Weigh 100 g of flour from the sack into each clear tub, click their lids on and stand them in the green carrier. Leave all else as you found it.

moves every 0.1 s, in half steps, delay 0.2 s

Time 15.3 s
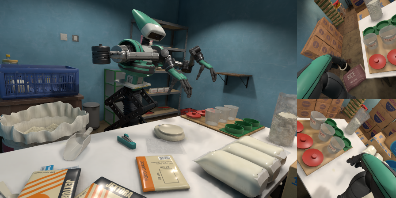C512 R544542484500600500588500452096t515488623i521606624m504606625r487607622l472604602e437498487 L605526564500600499412500548096t515512623i521394624m504394625r487393622l472396602e588510655

hold
R500492500 L498490500e495506495
R498474500e498486502 L498474500e485510487
R498456500500500498500e497476505 L498454500500500498500e475502481
R498448502e499472504 L498446500500500498500e471494480
R498450502e503474503 L498448500e469490480
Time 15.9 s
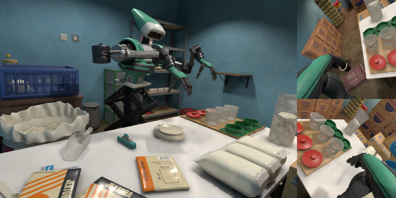C512 R544537484501600500588500452096t515488623i521606624m504606625r487607622l472604602e437495488 L605521564501600499412501548096t515512623i521394624m504394625r487393622l472396602e586511652

R500458500e503472505 L500462500e470492482
R502476498500500502500e503476503 L502478500e468498484
L502496498500500502500e476512485
R500502500 Le488514490
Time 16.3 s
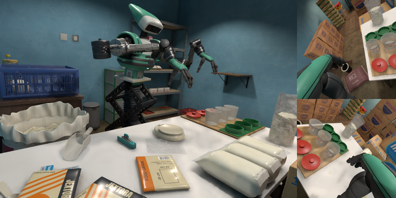C512 R544528485501600500588499452096t515488623i521606624m504606625r487607622l472604602e437491489 L604513564501600499412501548096t515512623i521394624m504394625r487393622l472396602e581509649

L500504500
hold
hold
B500500498
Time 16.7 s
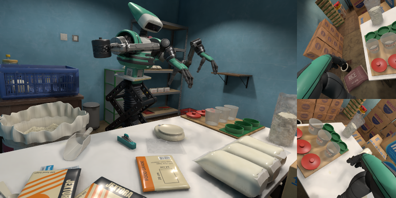C512 R544529484500600501588500452096t515488623i521606624m504606625r487607622l472604602e438489489 L605513563500600499412500548096t515512623i521394624m504394625r487393622l472396602e578511647

B503500491
B507499478
B511499464
B515498451
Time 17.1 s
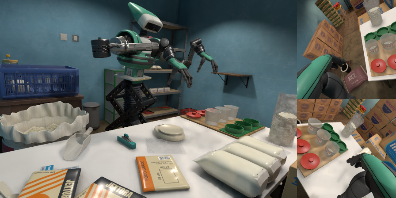C512 R543528483500600500587500451096t515488623i521606624m504606625r487607622l472604602e437489489 L604513562500600499413501550096t515512623i521394624m504394625r487393622l472396602e579511646

B518497440
B521496430
B522497424
B523497421
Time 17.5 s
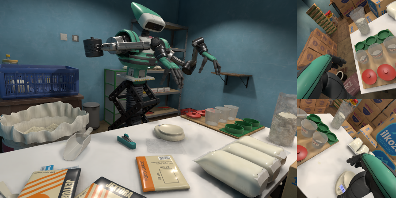C512 R528529471500600500579500438096t515488623i521606624m504606625r487607622l472604602e426489492 L601513539500600499421501562096t515512623i521394624m504394625r487393622l472396602e587511629

B523496422
B523496424
B521497429
B519497437
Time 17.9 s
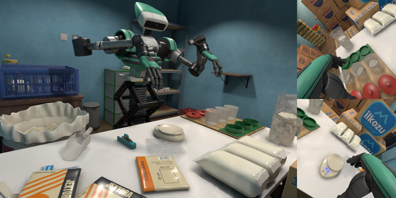C512 R503529457500600500563500423096t515488623i521606624m504606625r487607622l472604602e408489500 L589513507500600499437500578096t515512623i521394624m504394625r487393622l472396602e595511598

B516497447
B512498459
B507499473
B503500488
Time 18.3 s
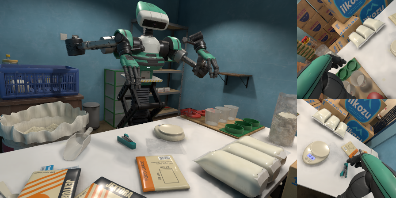C512 R480529449501600500548500412096t515488623i521606624m504606625r487607622l472604602e393489511 L574513483500600500452500588096t515512623i521394624m504394625r487393622l472396602e597511568

hold
hold
hold
hold
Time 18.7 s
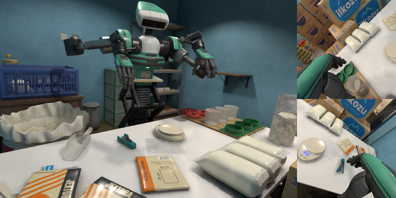C512 R477529449500600500546500411096t515488623i521606624m504606625r487607622l472604602e391489512 L572513481500600499454501589096t515512623i521394624m504394625r487393622l472396602e596511565

hold
hold
hold
hold
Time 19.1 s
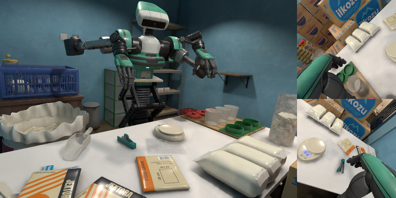C512 R477529449500600500546500411096t515488623i521606624m504606625r487607622l472604602e392489512 L572513481500600499454501589096t515512623i521394624m504394625r487393622l472396602e596511565

R502500502500500498500
R506500501503502493500
R513498503505504487500
R523496503509508478500
R530492506512512471500e497492503
R536488507516516462500e497488503
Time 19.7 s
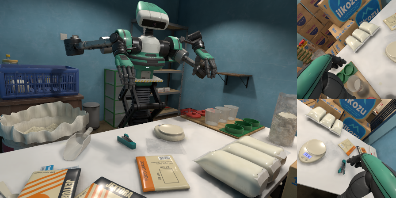C512 R479529449505600502545500411096t515488623i521606624m504606625r487607622l472604602e391489512 L572513481500600499454501589096t515512623i521394624m504394625r487393622l472396602e596511565

R542482505521518455500e495486503
R546476503527522445500e493488506
R547462498532528438500e495488505
R545452492536534431500e493488508
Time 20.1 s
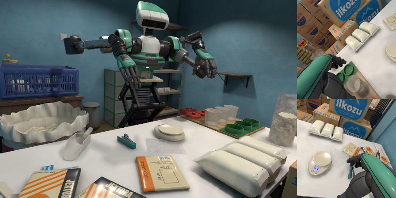C512 R489526451535593513534501406096t515488623i521606624m504606625r487607622l472604602e391487513 L572513481500600499454500589096t515512623i521394624m504394625r487393622l472396602e597511565

R540440485541538426500e491482508
R529426475546542419500
R518414461554546411500
R505402448563548401500
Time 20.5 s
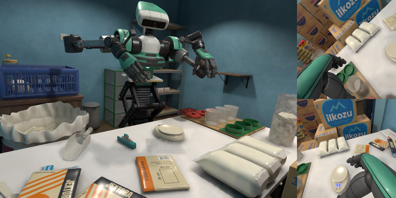C512 R498516450573565521516513402096t515488623i521606624m504606625r487607622l472604602e390485514 L572513481500600499454501589096t515512623i521394624m504394625r487393622l472396602e596511565

R492396442573548392500
R482396445584546388500
R481404449596538383500
R482418453601528380500
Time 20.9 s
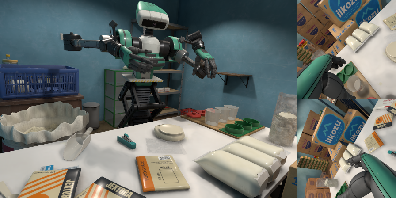C512 R501494440600497505506550413096t515488623i521606624m504606625r487607622l472604602e388483515 L572513481500600499454501589096t515512623i521394624m504394625r487393622l472396602e596511565

R478438454607522379500
R474458454609518380500
R474478454609516380500e513502483
R475500458607516381500
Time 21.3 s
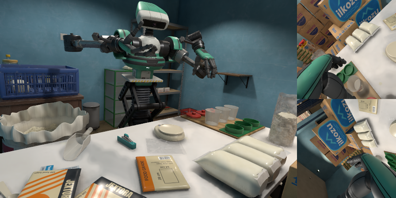C512 R494474426557435450555576465096t515488623i521606624m504606625r487607622l472604602e390484513 L572513481500600499454500589096t515512623i521394624m504394625r487393622l472396602e596511565

R480514465606516383500
R489538478607514387500e517506482
R498548490606516391500e517502482
R507554503603518396500e517500482
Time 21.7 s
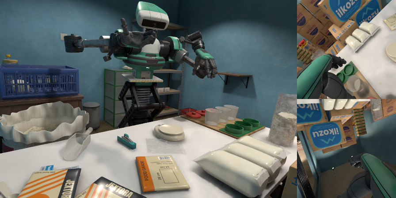C512 R488475417509462408595531496096t515488623i521606624m504606625r487607622l472604602e392486510 L572513481500600499454501589096t515512623i521394624m504394625r487393622l472396602e596511565

R516562515600522403500e517502482
R515560523596528412500e513500485
R506560527592534423500e512496487
R485556526586544434500e508492490
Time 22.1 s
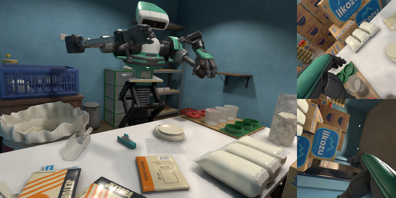C512 R488489416494535407591465480096t515488623i521606624m504606625r487607622l472604602e395486507 L572513481500600499454501589096t515512623i521394624m504394625r487393622l472396602e596511565

R459548521577554449500e503490495
R441540519566558463500e498490500
R432530519556556474500e497488503
R433524521548552484500e495490503
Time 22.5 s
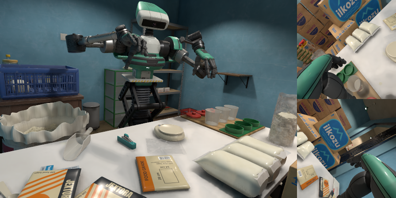C512 R484503423500587451551458425096t515488623i521606624m504606625r487607622l472604602e397484505 L572513481500600499454500589096t515512623i521394624m504394625r487393622l472396602e596511565

R440518523541546489500
R450514523535540492500
R458510521529532494500
R466506522523526495500
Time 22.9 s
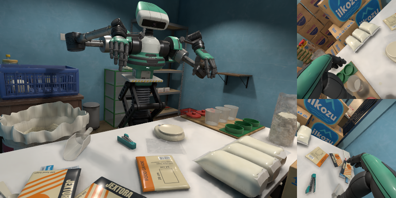C512 R472508428499598479520480404096t515488623i521606624m504606625r487607622l472604602e396483506 L572513481500600499454500589096t515512623i521394624m504394625r487393622l472396602e596511565

R473504518518520496500
R482502512512514499500
R491500506508508500500
R497500503
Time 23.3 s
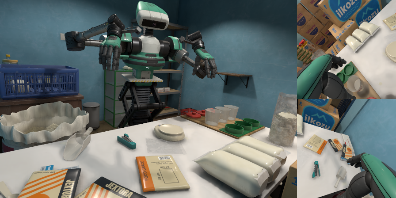C512 R465510433501600498498498400096t515488623i521606624m504606625r487607622l472604602e395482506 L572513481500600499454501589096t515512623i521394624m504394625r487393622l472396602e596511565

hold
hold
hold
B501496501
B503484504
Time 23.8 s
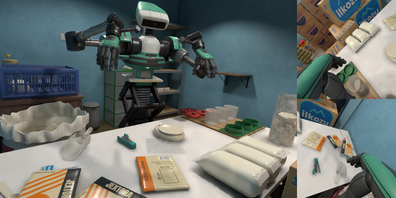C512 R464510434500600500496500400096t515488623i521606624m504606625r487607622l472604602e396482506 L572513481500600499454501589096t515512623i521394624m504394625r487393622l472396602e596511565

B506469508
B508460511
B508461510
B506471507
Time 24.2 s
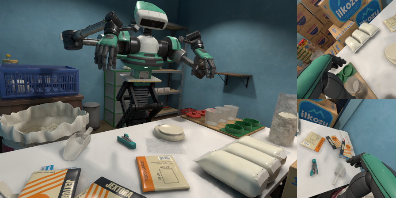C512 R461510430500600500498500400096t515488623i521606624m504606625r487607622l472604602e392482502 L568513478499600499453501588096t515512623i521394624m504394625r487393622l472396602e592511562

hold
hold
R513490512
hold
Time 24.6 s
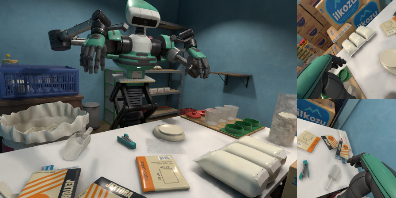C512 R453511420501600501499501400096t515488623i521606624m504606625r487607622l472604602e384482491 L560513471500600500451500587096t515512623i521394624m504394625r487393622l472396602e583511556

hold
hold
hold
hold
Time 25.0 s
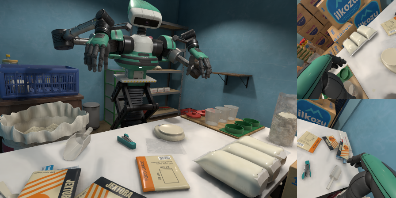C512 R455510422500600500499500400096t515488623i521606624m504606625r487607622l472604602e385482492 L561513472500600499451501587096t515512623i521394624m504394625r487393622l472396602e584511557

hold
hold
hold
hold
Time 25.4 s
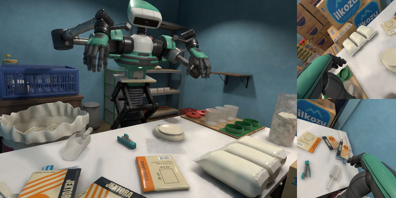C512 R455510422500600500499500400096t515488623i521606624m504606625r487607622l472604602e385482492 L561513473500600499451501587096t515512623i521394624m504394625r487393622l472396602e583511557

Li501500500r500513502l500503502
Li502500500m501500500r500540494l502524507
Li502500500m502500500r502560468l506556494
Lr503549450l507560465
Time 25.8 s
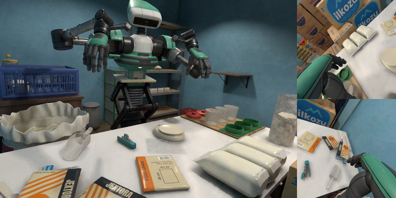C512 R455510422500600500499500400096t515488623i521606624m504606625r487607622l472604602e385482492 L561513472500600499451501587096t515512623i522395624m504394625r487402623l472398604e583511557

Lr503522455l504536454
Ll501507468
Ll500499487
Rt500501500i500499500m500499500r500499500l500499500 Lr500500497l501499495
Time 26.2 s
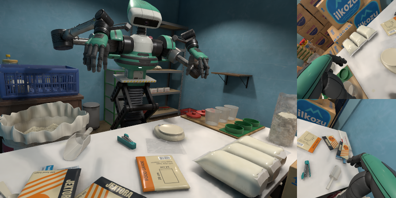C512 R455510422500600500499500400096t515488623i521606624m504606625r487607622l472604602e385482492 L561513472500600499451501587096t515512623i523394624m506394625r490460569l478462565e583511557

R500502498500504500500t500505501i500495501m500495500r500495500l500497502 L506506501500498500500
R497506495500508500500i500494501 L515516503500496500500
R494514489498518498500t500504501m500495500r500495500 L532536505500490500500
R492522483497528497500t500506501i500497500m500499500l500497501 L548556506500484500500
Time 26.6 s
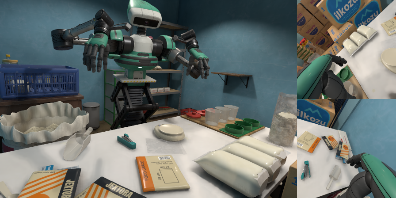C512 R455511422500600500497500400096t515491624i521602625m504603625r488603622l472603603e385482492 L562514472500600499451501587096t515512623i523394624m506394625r490460566l479461560e584511557

R491528479497536497500t500502500i500499500m500498500 L559570508500478500500
R491530477497538497500i500501500 L565576509500476500500
R491530475497540497500t500498500 L570580510500476500500
R489530476496540499500l500501500 L570580510500476500500
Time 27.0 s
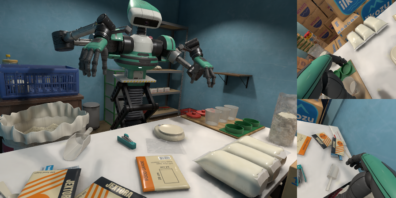C512 R453516417503600498474499403089t515495624i521599625m504600625r488600622l472599605e388484489 L574528474500600499439500579096t515512623i523394624m506394625r490460566l479461560e586517566

R489530478496540499500 L568578510502478500500
R489532478495540497500 L561572509500478500500
R489532476497540497500 L549558508500482498500
R491532475497538497500 L532538505500488498500
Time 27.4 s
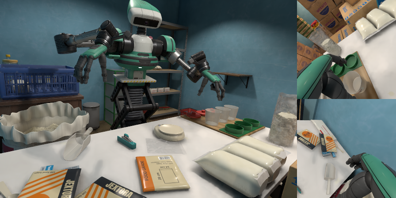C512 R451522413503600495451497413091t515494625i521600625m504599625r488600622l472600604e392487487 L586542476500600500428499570096t515512623i523394624m506394625r490460566l479461560e586520572

R491530475497538497500 L517518503
R489530478495540497500 L506508501500498500500
R489530478496540499500
R489530478498540498500e537510482
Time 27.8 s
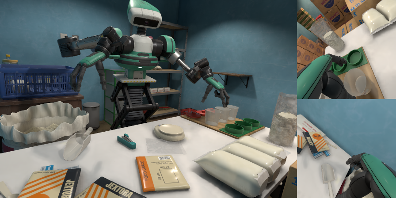C512 R449528408504600492429497430090t515494625i521600625m504599625r488600622l472600605e398491483 L592549477500600500423500564096t515512623i523394624m506394625r490460566l479461560e586522575

R491530475497540497500
R491530475495538497500 L500498500
R489532478495538497500
R489530478497540497500
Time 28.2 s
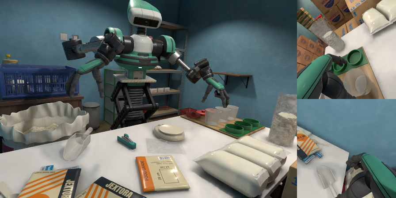C512 R447534403503599488412497453090t515494625i521600625m504599625r488600622l472600605e405493479 L592549477500600500423500564096t515512623i523394624m506394625r490460566l479461560e586523575

R489530476497540497500
R491530475496538499500
R491532475496538499500
R491532477495538497500
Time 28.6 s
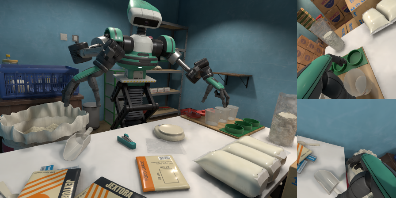C512 R445541397501599485402498480090t515494625i521600625m504599625r488600622l472600605e414497477 L592549477500600500423500564096t515512623i523394624m506394625r490460566l479461560e586523575

R492540481497532497500
R496554489498520498500
R497556495498510500500
R498546498
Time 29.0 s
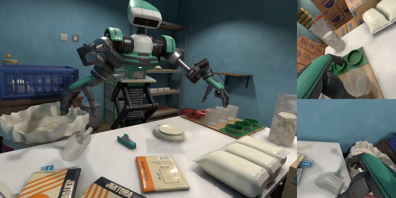C512 R443549393500599483400500504090t515494625i521600625m504599625r488600622l472600605e426498474 L592549477500600500423500564096t515512623i523394624m506394625r490460566l479461560e586522575

R500526500
R500512502500500500500
hold
hold
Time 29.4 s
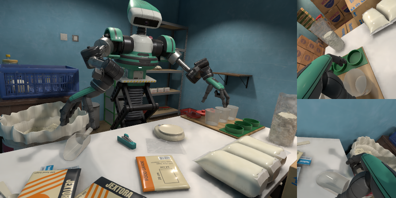C512 R443557393499598483400500507090t515494625i521600625m504599625r488600622l472600605e430501475 L592549477500600500423500564096t515512623i523394624m506394625r490460566l479461560e586523575

R500506498i500499500m500499500r500499500l500502499
R499518496t500502500i500498500l500499501
R500534492t500509501i500495501m500497500
R499546488t500503500i500497500m500497500r500497500
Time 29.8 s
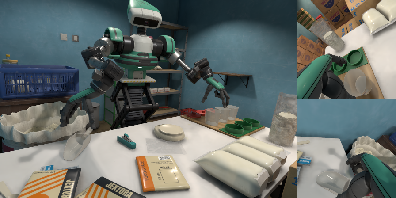C512 R443559392499598483400500507089t515495625i521598625m504599625r488599622l472601604e432502475 L592549477500600500423500564096t515512623i523394624m506394625r490460566l479461560e586522575

R498548490t500502499i500496500m500495500r500495500l501496502
R499544494t500501499m500495500r500495500l500496502
R500534498t500499500i500501500m500499500r500496500
R500522500t500511501i500494500m500496500
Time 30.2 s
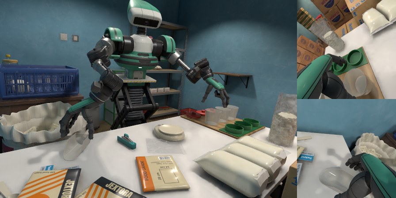C512 R443567390499598483400500507080t515500625i521594626m504594625r488595622l472596607e438502475 L592549477500600500423500564096t515512623i523394624m506394625r490460566l479461560e586523575

Rt500502500i500499500m500499500
Rt500507500i500498500m500498500
Rt500496499i500501500m500501500
R500500500t500500499i500499500m500497500r500497500l501497501
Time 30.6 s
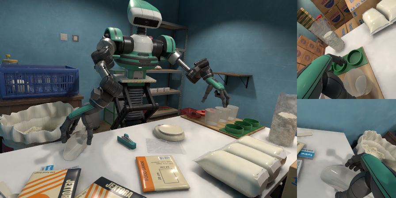C512 R443571390499598483400500506071t515505625i521591626m504591625r488592622l472594607e443503476 L592549477500600500423500564096t515512623i523394624m506394625r490460566l479461560e586523575

Rt500503500i500497500m500495500r500495500l501495502
Rm500495500r500495500l500496501
Rt500505500i500497500m500495500r500495500l500494501
Rt499504500i500497500m500495500r500495500
Ri500497500m500495500r500495500l500495500
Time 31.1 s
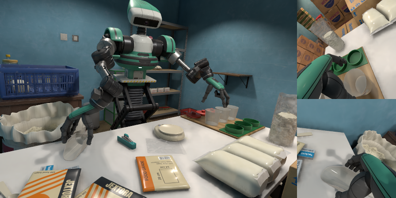C512 R443571390499598483400500507066t516507625i521589626m504587625r488588622l473589609e443503476 L592549477500600500423500564096t515512623i523394624m506394625r490460566l479461560e586523575

Rt500504500i500497500m500495500r500495500l500496500
Ri500496500m500495500r500495500l500496500
Rt500499500m499500500r500495500l500496500
Ri500496500m500501500r499500500l500496500
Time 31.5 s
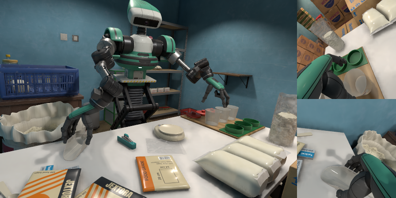C512 R443571390499598483400500507058t515511625i521585626m504582625r488582622l473583609e443503476 L592549477500600500423500564096t515512623i523394624m506394625r490460566l479461560e586523575

Ri500496500r500501500l500496500
Ri500496500l500496500
Ri500500499l500500499
Rt501521498i500492499m500494499r500498500l500501500
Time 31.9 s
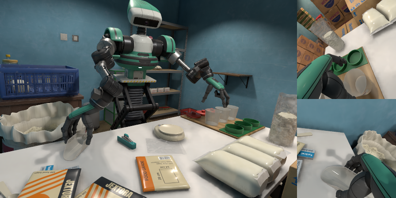C512 R443571390499598483400500507057t515509625i521581626m504582625r487580622l473578609e443503476 L592549477500600500423500564096t515512623i523394624m506394625r490460566l479461560e586523575

Rt503540491i500482497m500489498r500495499
Rt504550483i500473494m500486497r500493499l500498500
Ri499472493m500486496r500493499l500496500
Rt503549481i499469492m500483495l501496500
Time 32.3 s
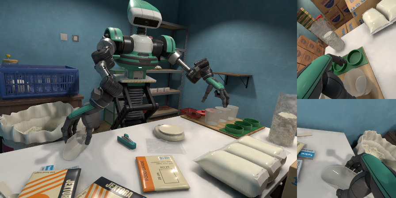C512 R443571390499598483400500507053t516513625i521581625m504580625r488580622l472578609e443503476 L592549477500600500423500564096t515512623i523394624m506394625r490460566l479461560e586523575

Rm501483496r501493499l501495500
Rr501493499
hold
R500496500 L500502500t500497501i500503501m500503500
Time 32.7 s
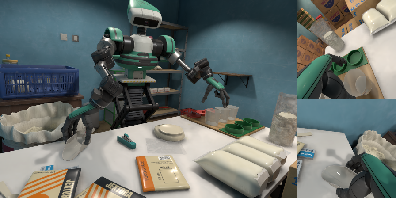C512 R443571390499598483400500507051t517514625i520580625m503580625r487578621l472576609e443503476 L592549477500600500423500564096t515512623i523394624m506394625r490460566l479461560e586523575

R500488500 L500512500i500505501m500502500l500500499e503498503
R500474500 L502526502t500492502i500506502m500504501r500500498l500500498
R500452500t500549481 L504540501t500499500i501501500m500501500r499500500l500500499
R498432500 L502550502t500495501i500503500m500504500r500500499
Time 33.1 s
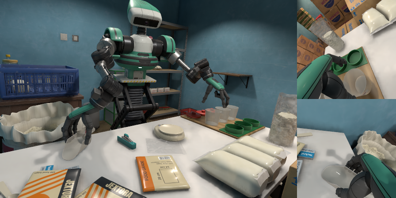C512 R443570390499598482400500507051t518514624i520580625m504579625r487578621l472575609e443503476 L592550477500600500423500564096t515510624i523397625m506396625r490460566l479461560e586522575

R495422505502498500500e447476493 L500548500t500499500i500499500m500501500r500500501l500500501
R492422510502494500500 L500540500t500498501i500495499
R481430518504486501500 L500528500t500494501i500496499m500502500r500500499l500500499
R473442526506480501500t499550481l501496500 L498518502t500492501i500501500m500503500r500500497l501500497
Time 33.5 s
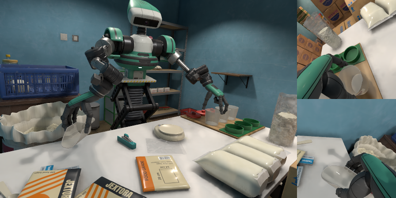C512 R443558390499598483400500506051t518514624i520580625m504579625r487578621l472575609e434500474 L593559477500600500423500564089t515505625i523404627m506399626r490460565l479461559e585525577

R461456537509472502500 Lt500502499i500499500m500501500r500500501l500500501
R453462547509466504500 Lt499506499i500497499m500505500r500500502l500500502
R448468552511462504500 Lm500510500
R450468552511460504500 Lm500511500
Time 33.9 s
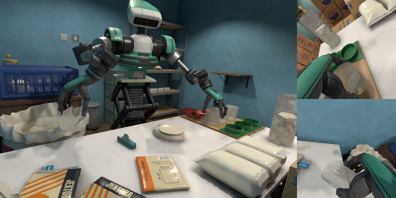C512 R437546395500599486400499493051t517513625i520580625m504579625r487578621l472575609e417498476 L593564477500600500423500564086t516501625i523399626m506401626r490460564l479461558e584526577

R450468552511460504500 Li500501500m500501500
R450468554511460504500 Lt500494501i500504501r500500499l500500499
R450468554511462504500 Lt501489502i500506502m500500499r500500497l501500497
R450468554511462504500t498550481 L500496500t501488502i500506502m500504500
